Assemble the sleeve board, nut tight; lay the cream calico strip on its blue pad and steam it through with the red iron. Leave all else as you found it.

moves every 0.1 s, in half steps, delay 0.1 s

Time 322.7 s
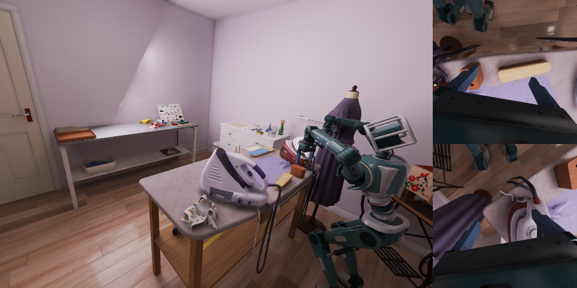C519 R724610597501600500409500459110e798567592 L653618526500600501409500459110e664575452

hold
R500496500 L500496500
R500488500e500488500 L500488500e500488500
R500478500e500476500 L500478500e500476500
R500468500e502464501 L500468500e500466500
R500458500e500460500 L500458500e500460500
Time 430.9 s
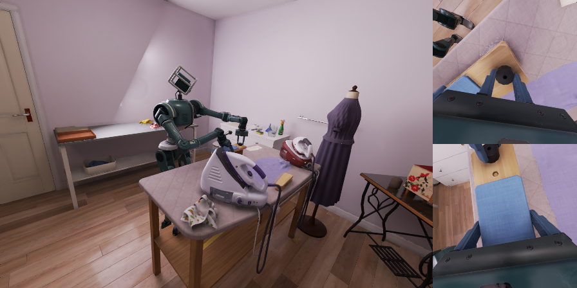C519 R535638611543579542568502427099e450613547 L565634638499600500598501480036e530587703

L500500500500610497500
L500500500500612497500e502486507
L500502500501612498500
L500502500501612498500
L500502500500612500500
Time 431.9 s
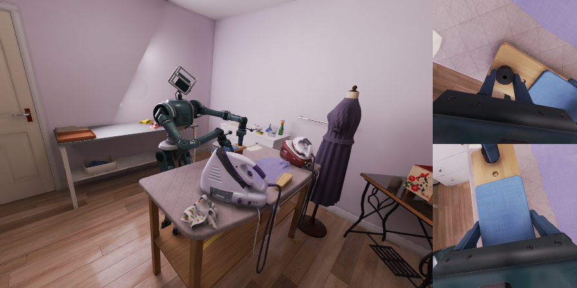C519 R535638611543580542568502427099e450613547 L565634639500600499442499419036e531583705

hold
L498502499501502498500
hold
L500500500500500500500
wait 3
L500500500500498500510
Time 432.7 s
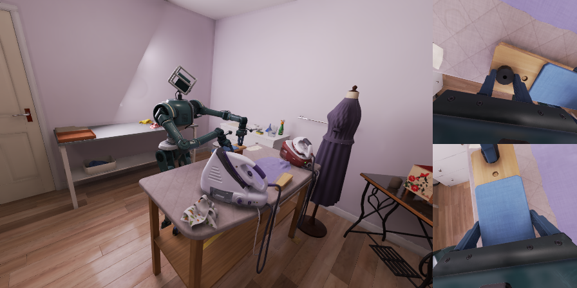C519 R535638611543580542568502427099e450613547 L565634639500600499433499426036e531583705

L500500500500498500509
L500500500500500500500
hold
L500498500500498500500
L500500500501478498500
L498500499501450498500
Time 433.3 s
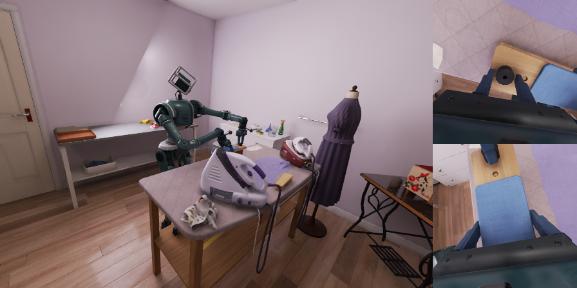C519 R535638611543580542568502427099e450613547 L565634639500600499435499424045e531583705

L498500499500422500500
L498500499499402502500
L500500500499390502500
L500498500500388500500e499500502
L499500502500388500500
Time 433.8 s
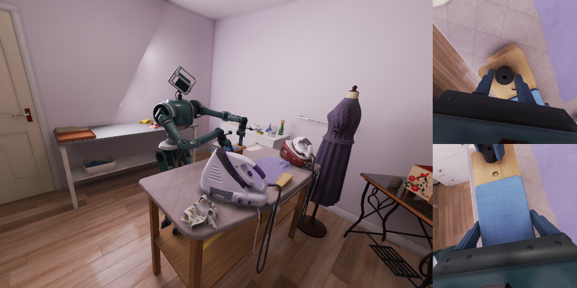C519 R535638611543580542568502427099e450613547 L565634638500600500523500403045e530585704

L500500500498390499500
L500500500497390500500
L500498500499388502500
L500498500499388502500
L498500499499388502500e498506499
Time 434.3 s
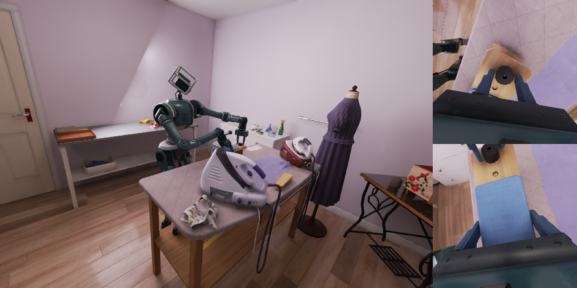C519 R535638611543580542568502427099e450613547 L565634638500600500592500461045e530587704

L499500502500388500500
L502498501500388500500
L500500500499390502500
L500500500497388500500
L499500502500388500500e498508499
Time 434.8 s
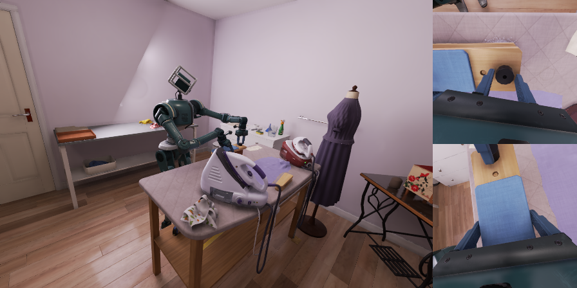C519 R535638611543580542568502427099e450613547 L565634638500600500580500559045e529590703

L498498499499388502500
L498498499497388500500
L500500500497388500500
L500500500499388502500e497508497
L500500500499390502500
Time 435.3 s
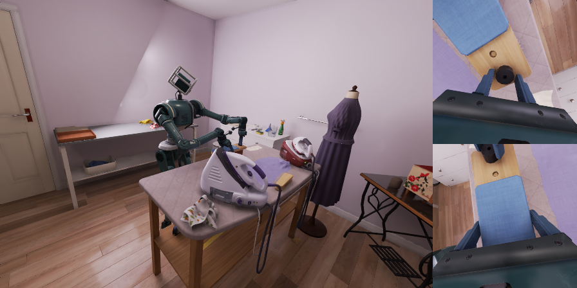C519 R535638611543580542568502427099e450613547 L565634638500600500488500599045e529593702

L500500500500390500500
L499500502500388500500
L500498500499388502500e498504499
L500500500497388500500e502494504
L502498501498402499500
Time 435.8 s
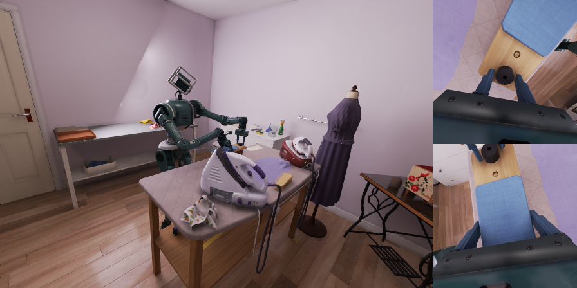C519 R535638611543580542568502427099e450613547 L565634638500600500409500541045e528596701

L499500502500424500500
L498500499499454502500
hold
L500500500500496500500
L499500502500500500460
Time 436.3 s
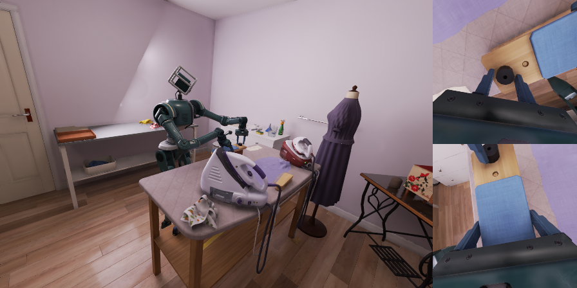C519 R535638611543580542568502427099e450613547 L565634638500600500400500494045e528596700

L499500502500500500460
L500498500500500500460
hold
hold
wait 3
L500500500501528498500
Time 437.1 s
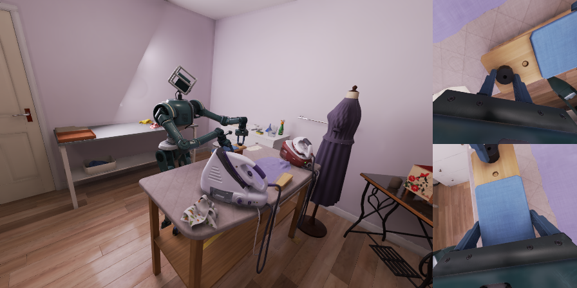C519 R535638611544580542568502427099e450613547 L564634638500600500400500494036e528597700

L500500500501560498500
L500500500501586498500
L500500500501602498500e505482509
L500500500501610498500
L500500500501612498500
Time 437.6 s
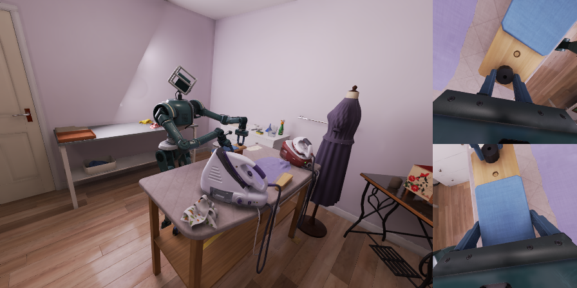C519 R535638611544580542568502427099e450613547 L565634638500600500419500559036e528594701

L500500500501612498500
L500500500501612498500
L500500500503612500500
L500500500503612500500
L499500502503612500500e504484501
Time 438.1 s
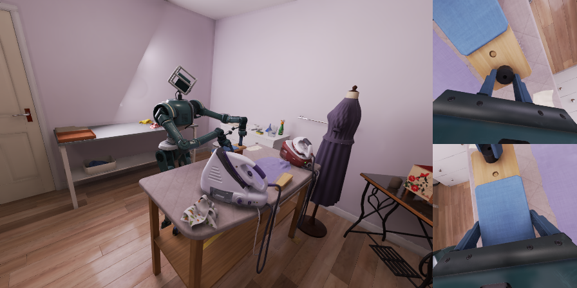C519 R535638611543580542568502427099e450613547 L565634638500600499510501600036e529591703

L499500502503612497500
L499500502503614497500
L499500502503612497500
L500500500504612498500
L500500500503612497500
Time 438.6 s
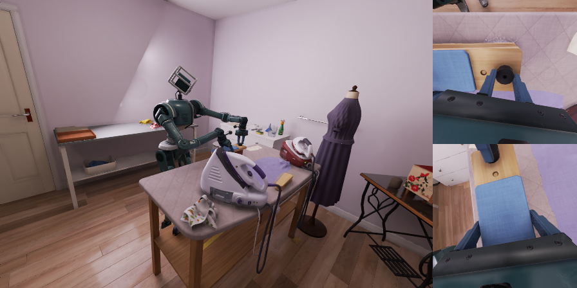C519 R535638611543580542568502427099e450613547 L565634638499600499591501542036e530588704

L499500502503612497500e503486503
L499500502501612496500
L500500500500614497500
L498500499500612497500
L498500499500612497500
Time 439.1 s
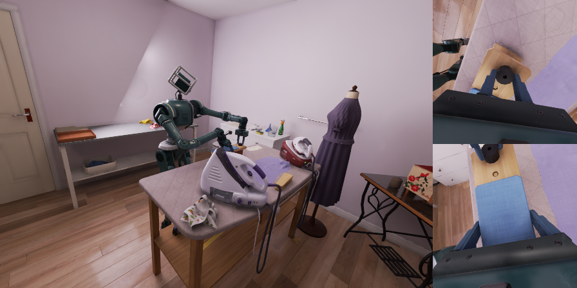C519 R535638611544580542568501427099e450613547 L565634638499600500575501433036e530585704

L498500499500610497500
L498500499500612500500e502486504
L498500499500612500500
L497500500500612500500
L497500500501610498500
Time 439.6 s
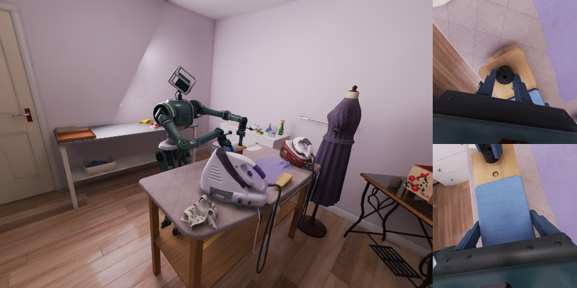C519 R535638611544580542568501427099e450613547 L565634638500600500492500400036e531583704

L498500499501594498500
L498500499503574500500
L498500499503542500500
hold
hold
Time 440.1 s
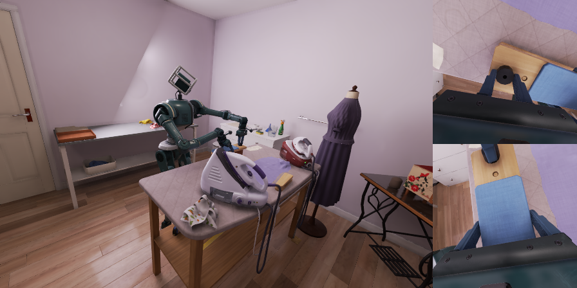C519 R535639611544580542568501427099e450613547 L565634638499600500432499426036e531582704

hold
L498500499501500498510
hold
hold
L499500502
L499500502500484500500
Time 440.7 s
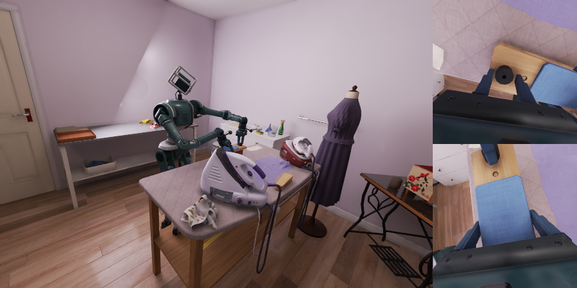C519 R535638611544580542568501427099e450613547 L565634638500600500432500426046e531582704

L502500501500458500500
L500500500498430499500
L500500500498406499500e500502500
L500498500499394502500
L500498500499390502500
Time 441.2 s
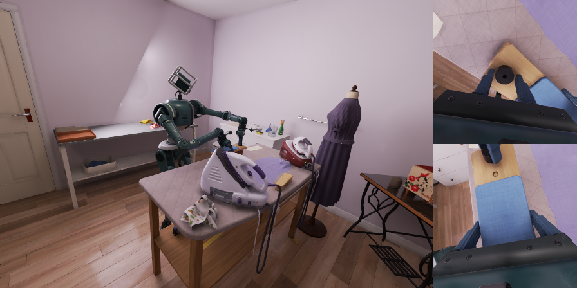C519 R535638611544580542568501427099e450613547 L564635638500600500474500403046e531583704

L500500500500388500500
L499500502500388500500e499502502
L500500500497388500500
L500498500497388500500
L498500499500388500500
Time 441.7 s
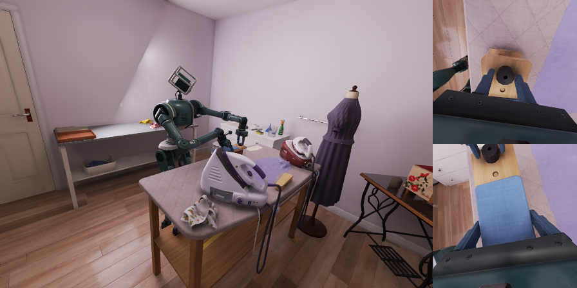C519 R535638611544580542568501427099e450613547 L565634638500600500570500429046e530585704

L498500499500388500500
L500500500499388502500e498506499
L500498500499388502500
L500498500499388502500
L499500502500390500500
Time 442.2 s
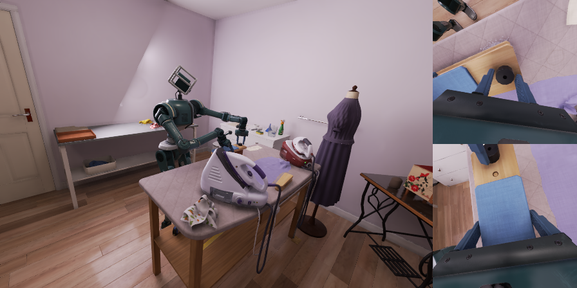C519 R535638611544580542568501427099e450613547 L565634638500600500597500525046e530587703

L499500502498388499500e499506502
L500500500497388500500
L500500500499388502500
L500500500499386502500
L500500500500388500500
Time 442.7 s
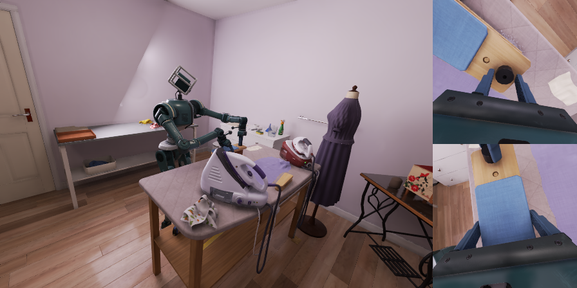C519 R535638611544580542568501427099e450613547 L565634638500600500517500599046e529591702

L500498500498390499500e498508499
L499500502497390500500
L499500502499388502500
L500500500499386502500
L500500500499390502500e497508497
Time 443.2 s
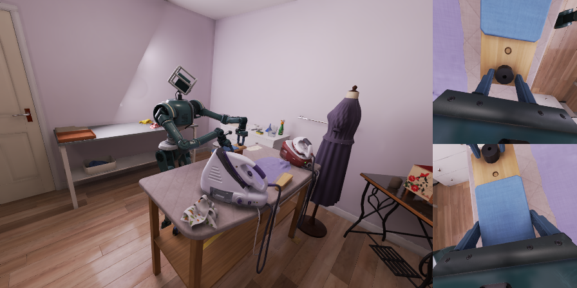C519 R535638611544580542568501427099e450613547 L565634639500600500430500572046e529593702

L499498502500398500500
L500498500500416500500
L498500499498444499500
L500500500498474499500
L500498500500494500500
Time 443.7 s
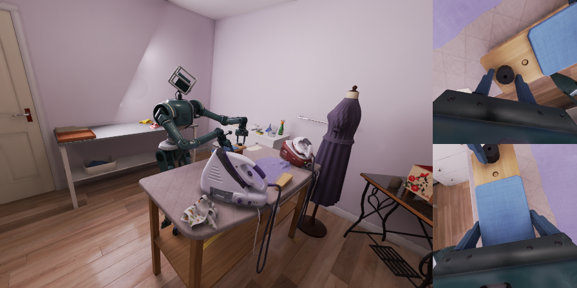C519 R535639611544580542568501427099e450613547 L565634638500600500400500498046e528596701

L500500500
L498500499500502500460
L499500502500500500460
L499500502500500500460
hold
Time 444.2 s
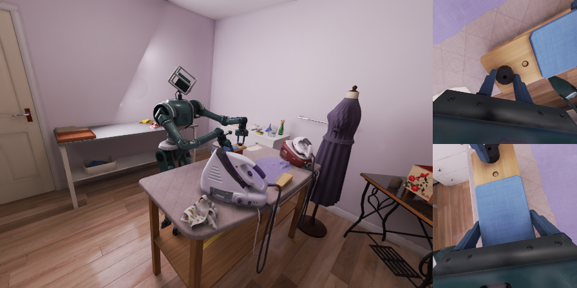C519 R535638611544580542568501427099e450613547 L565634638500600500400500495037e528596701

hold
hold
L500500500500528500500
L500500500501558498500
L500500500501584498500
L500500500501602498500
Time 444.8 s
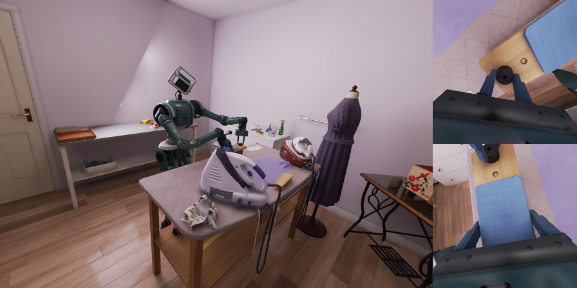C519 R535639611544580542568501427099e450613547 L564634638500600500401500516036e528596701

L500500500501610498500e505482507
L499500502501612498500
L499500502501612498500
L499500502501612498500
L500500500503614500500
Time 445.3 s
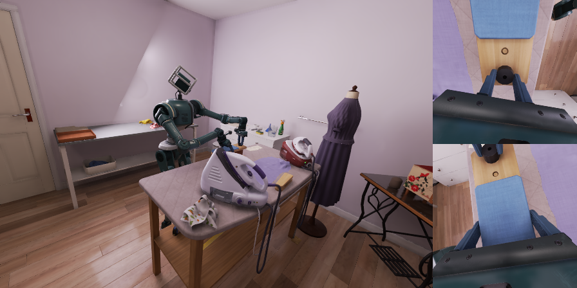C519 R535639611544580542568501427099e450613547 L565634638500600499459501591036e529592702

L500500500503612500500
L499500502503612497500
L499502502503608497500e505484504
L499500502504586498500
L499500502504556498500
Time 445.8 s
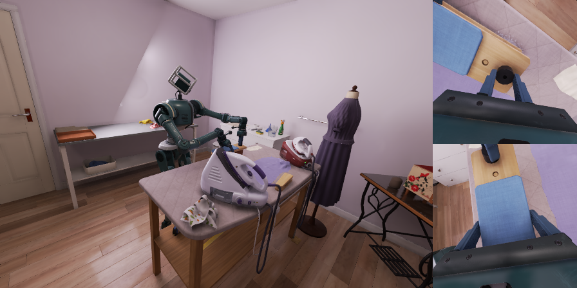C519 R535639611544580542568501427099e450613547 L565634638499600499557502582036e530589703

R498498499501500498500 L500500500500486500500
hold
hold
hold
hold
L500500500498526499500
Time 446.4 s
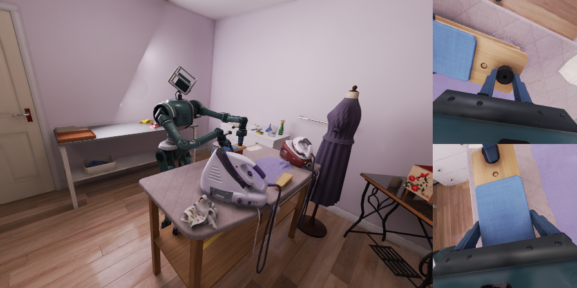C519 R535639611544579542568500427099e450614547 L565634638499600499563501578034e530589703

L500500500498556499500
L500500500500570497500
L500500500500574497500
L500500500500574497500
L500500500500574497500
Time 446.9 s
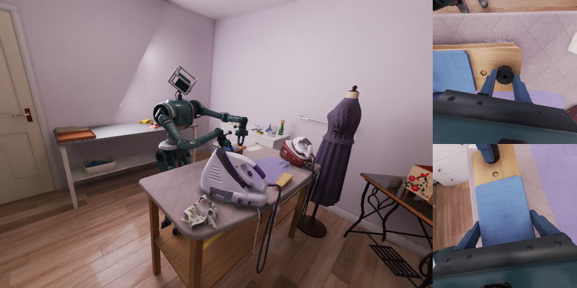C519 R535639611545579542568500427099e450614547 L565634638499600499590502543034e530588704

L500500500500574497500
L500500500500570497500e502488504
L500500500500556497500
L500500500500538497500
L500500500500530497500
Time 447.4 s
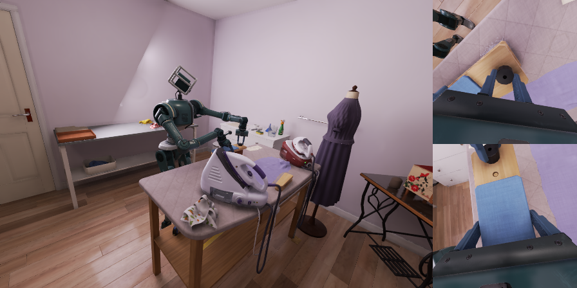C519 R535639611545579542568500427099e450613547 L565634638498600499599502486034e530586704

L500498500500530497500
L500498500500530497500
L500498500500530497500
L498498499500528497500
L498498499500528497500
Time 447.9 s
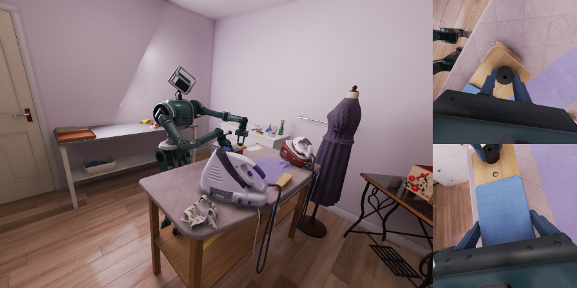C519 R535639611545579541568500426099e450613547 L565634638499600499593501462035e530586704

L498498499498530499500
L500498500498530499500
L499498502498530499500
L497498500498530499500
L497498500500530500500
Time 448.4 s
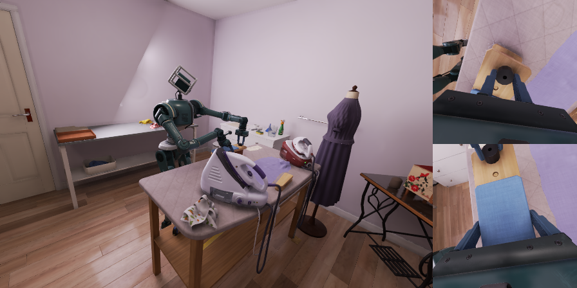C519 R535639611545579541567500426099e450614547 L565635638499600499584500445035e530586704

L496498499500530500500
L496498499500530500500
L496498499500530500500
L496498499500528500500
L496500499500530500500
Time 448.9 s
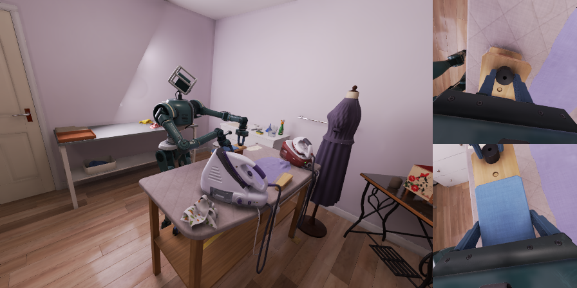C519 R535639611545579541567500426099e450614547 L565634638499600499569499428037e530585704

L497500500500548500500
L496500502500564500500
L496500502501570498500
L497500500501568498500
L499500502500542500500
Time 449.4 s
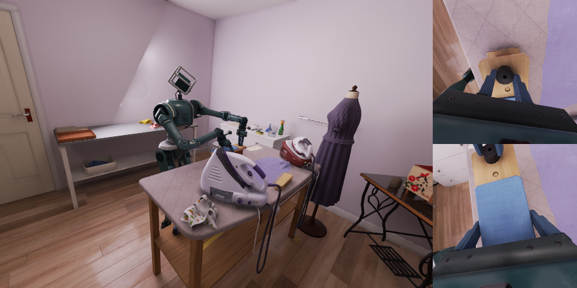C519 R535639611545579541568500426099e450614547 L565634638500600499530499405035e530585704

hold
L499500502500506500500
hold
L499500502500508500500
L499500502500526500500
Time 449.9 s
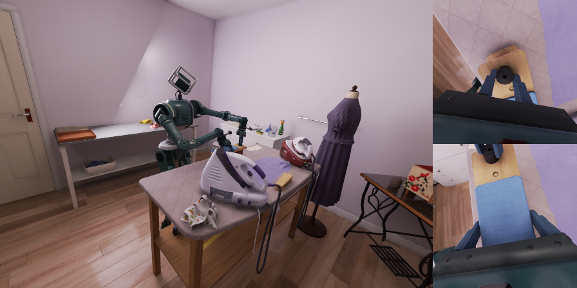C519 R535639611545579541568500426099e450614547 L565634638499600498514499401036e530585704

L499500502500544500500e503490500
L499500502501556498500
L499500502501560498500
L499500502500560500500
L499500502500558500500
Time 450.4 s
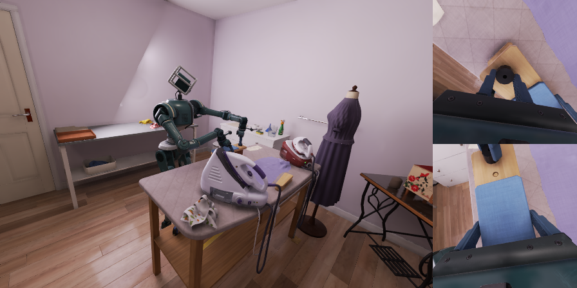C519 R535639611545579541568500426099e450614547 L565634638499600499472499404037e531583704

L500500500501554498500
L500500500501548498500
L500500500500532500500
hold
hold
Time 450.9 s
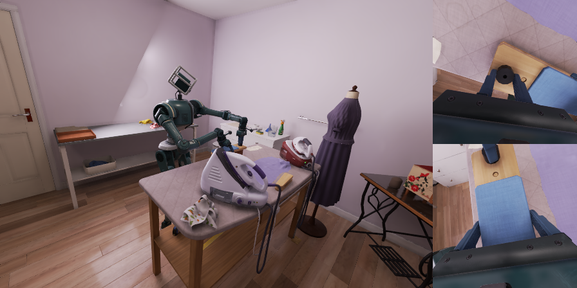C519 R535639611545579541567500426099e450614547 L565634638499600499440499420036e531583704

R500500500499500502510 L500500500500506500514
hold
hold
R499502502502498501500 L500500500
hold
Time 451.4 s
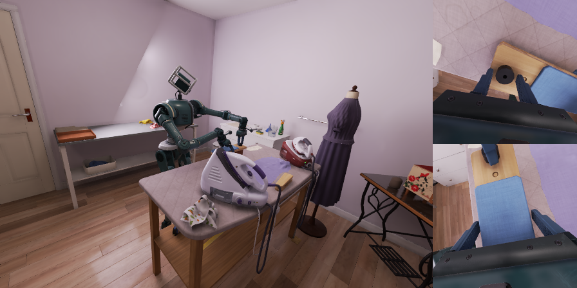C519 R535639611544580541568500426109e450613547 L565634638499600499438499421050e531583704

R500500500
hold
hold
R497484497 L500484500
R494464495 L500466500500498500490
R485442487 L499448502500494500500
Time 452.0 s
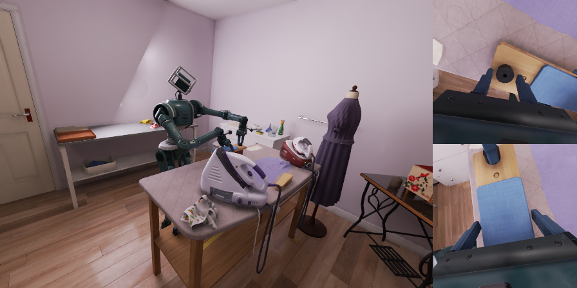C519 R534636611544580542568501427109e450613547 L565632638499600499438498422050e531582704

R474430478 L500442503500490500500
R459438458 L502454504500480500500
R443456443 L502474504500472500500
R431472430 L502486504500466500500
R425482425500500500500 L503492505500464500500e502490501
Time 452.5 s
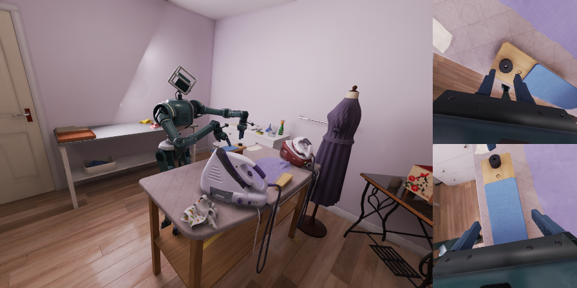C519 R524621600544580542568501427109e445607538 L565621639499600498452498412040e531578705

R423486423 L505496509500462500500
R422484422 L508496512500462500500
R422486422 L512498517500462500500
R420486421 L516498524500462500500
R422484422 L519500531500462500500
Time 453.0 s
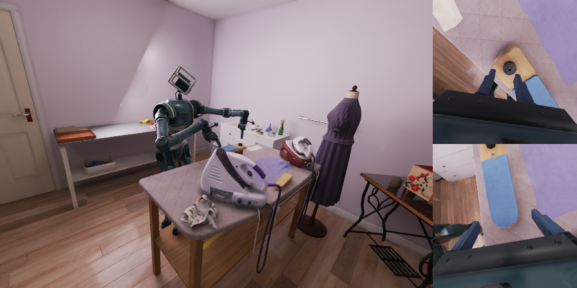C519 R503617579545579541568501426109e421603524 L567620642500600499486499401040e531577706

R423484421 L520500532500462500500
R424486422 L519500531500464500500
R420486421 L519500531499462502500
R422484422 L519500531499462502500
R423484423 L520500529500462500500
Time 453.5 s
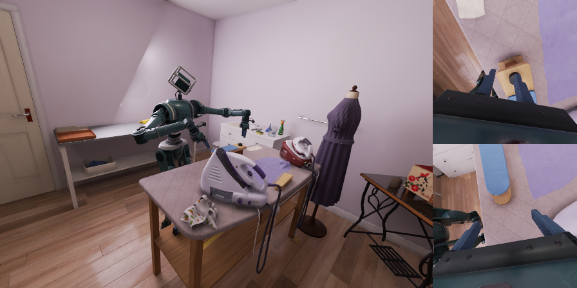C519 R479612556544579542568501426109e383584517 L573620652500600498525498403040e530577712

R423484423500498500500 L521500531500462500500
R423484423 L520502532500464500500
R423482421e435368550 L520502532500464500500
R424482422e449416549 L520500529500462500500e495492512
R428484427e458452541 L520498529500462500500
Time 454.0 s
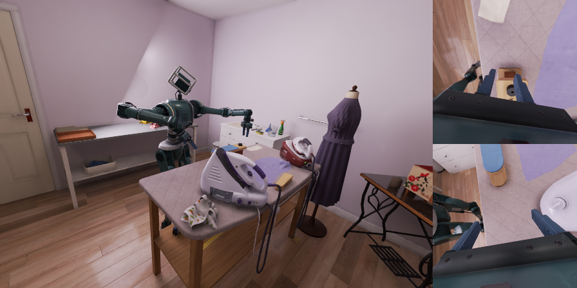C519 R459608535544579542568501426109e362550528 L578620660500600498557499418040e529577716

R436488436 L520498529500462500500
R456492459 L519502531500462500500
R477496478 L519502531502464501500
R489500491499500502500 L521502531502462501500
L521500531500462500500
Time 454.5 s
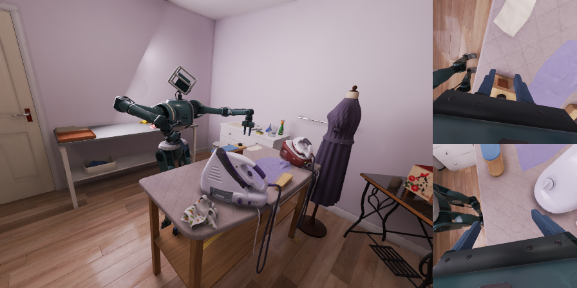C519 R449606525544579542568501426109e358546533 L583620668500600499580499440040e528577718

L519500531500462500500
R502500501 L519500531500462500500
L519500531500462500500
L521500531500464500500
L521500531500462500500
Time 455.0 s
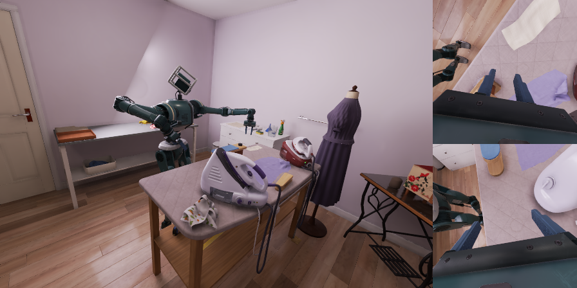C519 R449606525544580542568501426109e358546533 L588620676500600499596499472040e528577719

L520500529500462500500
L519502531500462500500
L518506528500464500500
L516524524500462500500e497502503
L512546517500462500500e497510503
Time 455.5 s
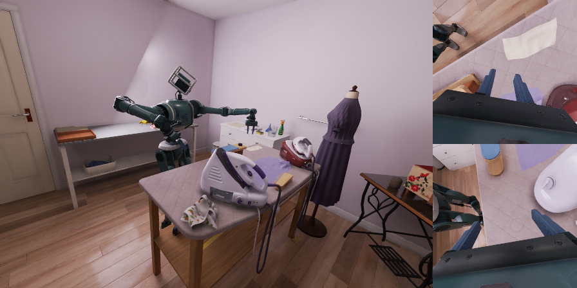C519 R448606525544580542568501426109e358546533 L593621685500600499600500507040e528577720

L508566512500464500500
L508578506500464500500
L506582505500464500500
L503578505500466500500
L502558504498476499500
